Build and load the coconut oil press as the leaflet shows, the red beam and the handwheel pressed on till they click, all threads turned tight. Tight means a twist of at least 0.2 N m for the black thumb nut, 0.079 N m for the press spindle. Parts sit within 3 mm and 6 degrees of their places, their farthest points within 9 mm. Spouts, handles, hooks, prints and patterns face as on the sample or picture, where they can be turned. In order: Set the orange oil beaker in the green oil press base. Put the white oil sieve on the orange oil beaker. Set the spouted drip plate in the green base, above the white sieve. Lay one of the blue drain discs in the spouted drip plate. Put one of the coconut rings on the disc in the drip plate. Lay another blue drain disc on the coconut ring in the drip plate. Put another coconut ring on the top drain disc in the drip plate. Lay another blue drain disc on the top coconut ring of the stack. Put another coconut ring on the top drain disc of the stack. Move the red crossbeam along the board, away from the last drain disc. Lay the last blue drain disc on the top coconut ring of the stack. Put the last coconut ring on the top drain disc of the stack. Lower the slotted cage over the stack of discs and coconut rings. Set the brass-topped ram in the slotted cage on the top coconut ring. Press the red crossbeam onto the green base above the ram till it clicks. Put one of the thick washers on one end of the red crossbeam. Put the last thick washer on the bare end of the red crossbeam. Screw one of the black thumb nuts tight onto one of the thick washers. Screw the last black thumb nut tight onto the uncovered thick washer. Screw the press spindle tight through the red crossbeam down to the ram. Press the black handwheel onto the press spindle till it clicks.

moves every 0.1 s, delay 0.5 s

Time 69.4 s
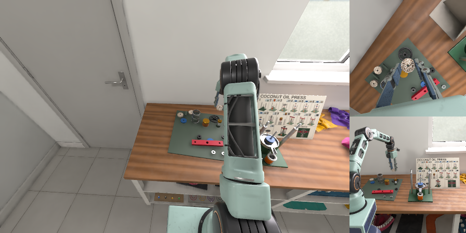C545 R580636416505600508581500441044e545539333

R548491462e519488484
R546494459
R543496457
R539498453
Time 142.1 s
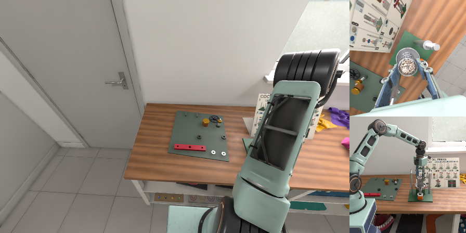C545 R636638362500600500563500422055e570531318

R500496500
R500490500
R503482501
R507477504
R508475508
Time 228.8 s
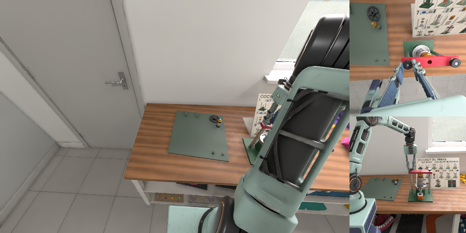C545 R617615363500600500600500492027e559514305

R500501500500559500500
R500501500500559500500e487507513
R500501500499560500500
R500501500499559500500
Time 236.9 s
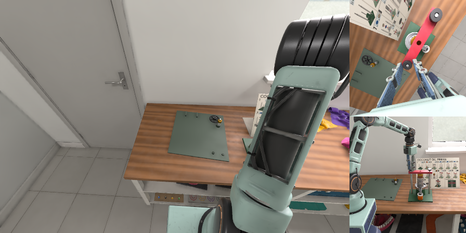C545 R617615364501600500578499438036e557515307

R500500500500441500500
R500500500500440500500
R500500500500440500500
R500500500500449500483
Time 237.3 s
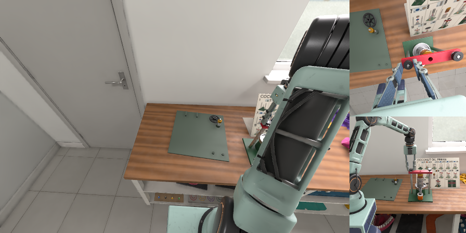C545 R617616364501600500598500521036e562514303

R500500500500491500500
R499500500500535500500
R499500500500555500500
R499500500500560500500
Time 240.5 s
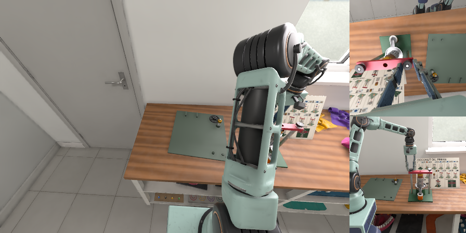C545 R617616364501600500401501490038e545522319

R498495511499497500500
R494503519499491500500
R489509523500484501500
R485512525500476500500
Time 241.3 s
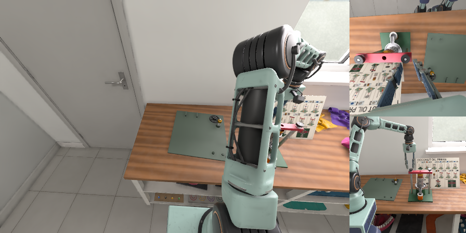C545 R614614371501600499403500477038e545524320

R478518523500464501500
R479518521500465500500
R479519520501465500500
R478518521501465501500
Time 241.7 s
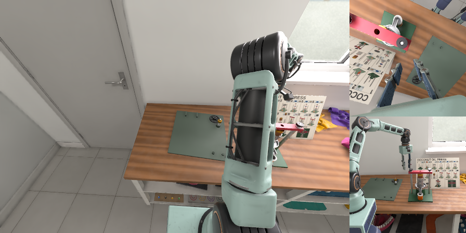C545 R607620381501600499424500435041e544527323

R478518521500465500500
R478520520500464500500
R478520519500465500500
R480519518501467501500
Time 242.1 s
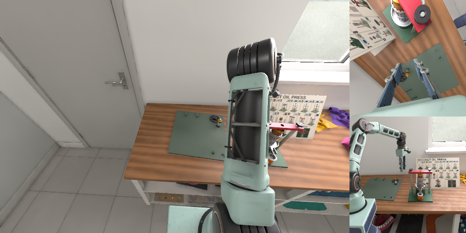C545 R597628391501600500468500405041e544530326

R481519517501469501500
R482520517500474500500
R484520514500481500500
R488517510501489500500
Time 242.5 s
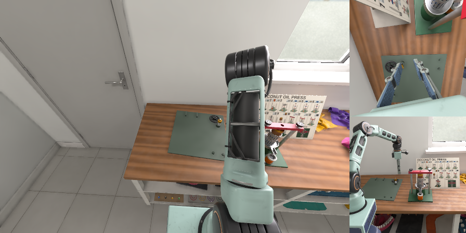C545 R588637399501600499521499402041e544535330

R493511506501496500500
R497506502500499500500
hold
hold
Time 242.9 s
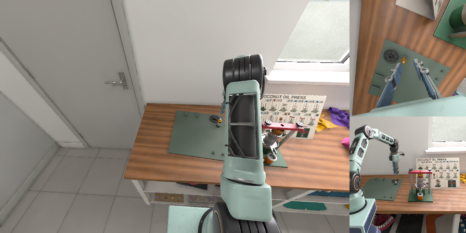C545 R580645406501600499557499418041e544541334

hold
hold
hold
hold
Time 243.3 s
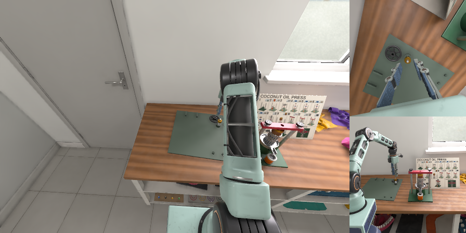C545 R578649408501600500560499420041e544543335

R500504500
R500510500
R501517500
R501522501501500500500
R500521501
R500517500
R500512500
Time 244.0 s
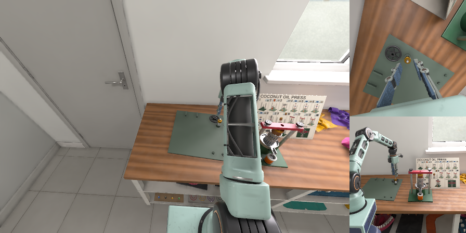C545 R578650408501600500560499420041e544544335

R500509500
hold
R500501500
hold
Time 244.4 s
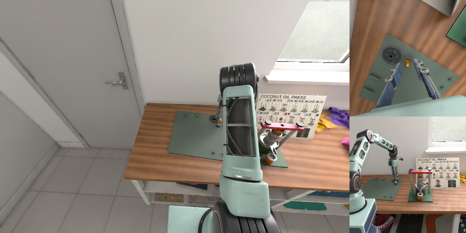C545 R578658408501600500560500420041e545548337

R500500500500500500476
hold
hold
hold
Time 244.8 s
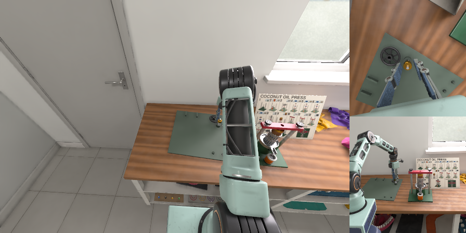C545 R578661408501600501560500420041e545549338

hold
hold
hold
hold
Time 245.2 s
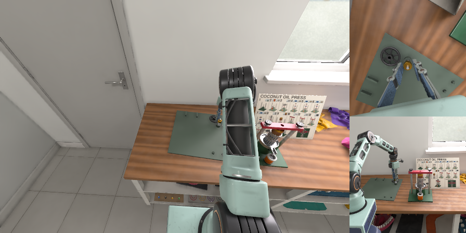C545 R578661408501600501560500420026e545549338

R500493500
R500484500
R500473500
R501464499500498500500
R505457496499492500500
R511455493499484500500
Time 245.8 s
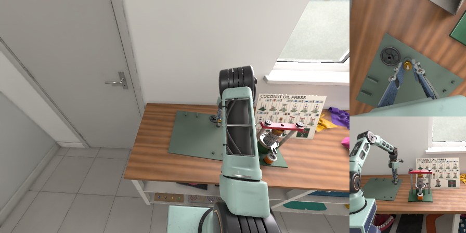C545 R578661408501600500560500420026e545548337

R516457490500476501500e508478485
R520460486500469501500
R524465483500466500500
R528466480500464499500
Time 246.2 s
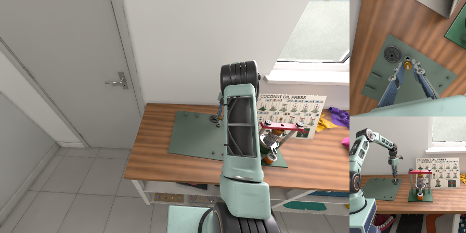C545 R578648408501600501562500422026e545541334

R530468478500464500500
R532470477499463500500
R533474476499463500500
R533475476500464500500
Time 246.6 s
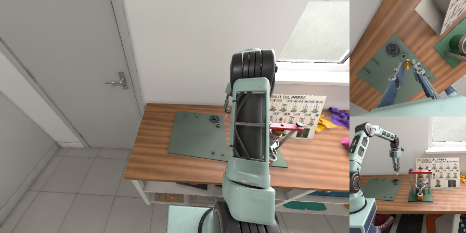C545 R586631403500600501587500451026e549531326

R534477475500464500500
R536479473500463500500
R536481473500463500500
R536483473500464500500
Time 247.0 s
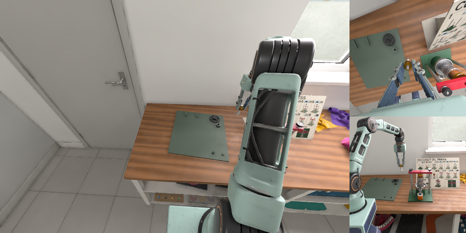C545 R599617393500600500600500504026e558524318

R535486472500465499500
R534490472500468499500
R530494472500475500500
R527498474500483500500
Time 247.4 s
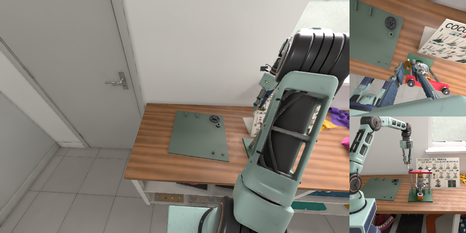C545 R614608382500600500584500555026e566521309

R519503480500491499500
R509506487499496499500
R502504495
R501501499500500500500
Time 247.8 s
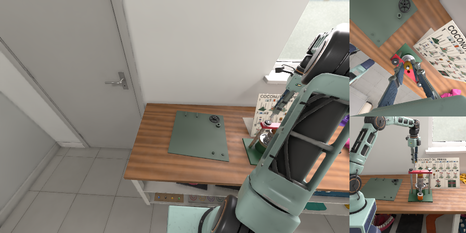C545 R629602370500600500548499588026e573519302

hold
hold
hold
hold
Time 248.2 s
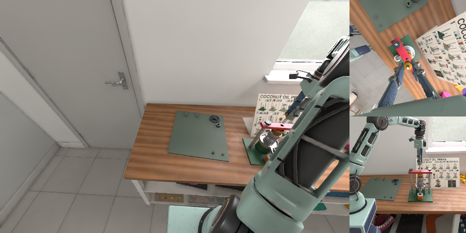C545 R636604362501600500536500593026e575518300

hold
R499503500
R499507499
R500509499
R500507500
R500504501
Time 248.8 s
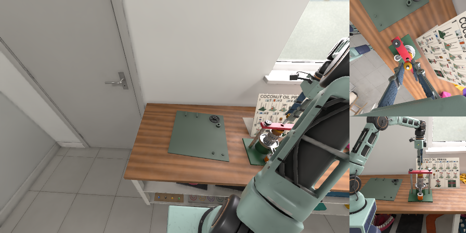C545 R636604362501600500537500593026e575518299

R500501500
hold
hold
R500500500500524499500
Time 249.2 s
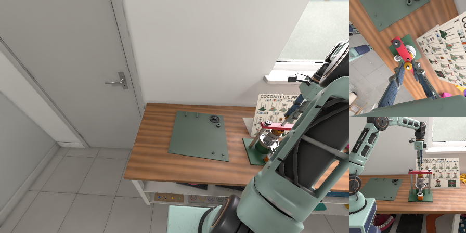C545 R636607362501600500537500593026e576519300

R500501500500549499500
R500501500500558500500
R500501500500559500500
R500501500500560500500
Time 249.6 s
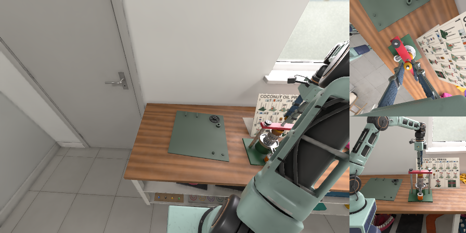C545 R636607362501600500537500593026e576519300

R499501500500560500500
R499501500500559500500
R499501500500559500500e489503511
R499501500500559500500
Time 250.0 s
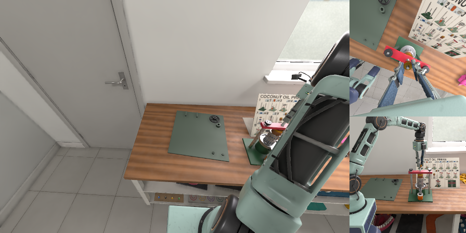C545 R636608362501600500592499539026e573519303

R499501500500560500500
R499501500500560500500
R499501500500560500500
R499501500500559500500
